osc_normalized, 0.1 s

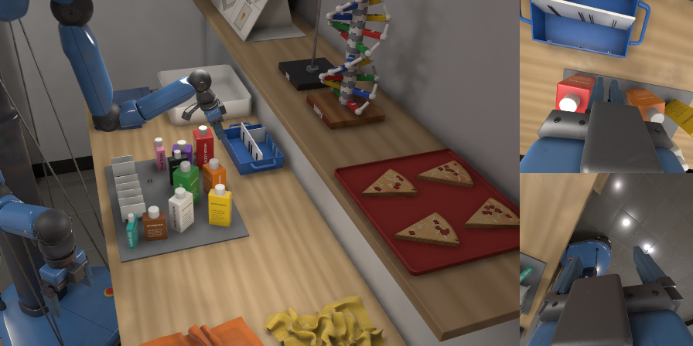R 439 -299 152, 0 0 -100, 0 -100 0, 94. L 395 491 165, 21 22 -95, 72 -69 0, 14. Base. Camera 1168 -848 1133, -33 73 -59, 90 44 4

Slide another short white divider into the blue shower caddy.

[0.000, 0.000, 0.000, 0.000, 0.000, 0.000, -1.00, -0.035, -0.145, 0.014, 0.000, 0.000, 0.000, 0.71, 0.000, 0.000, 0.000]
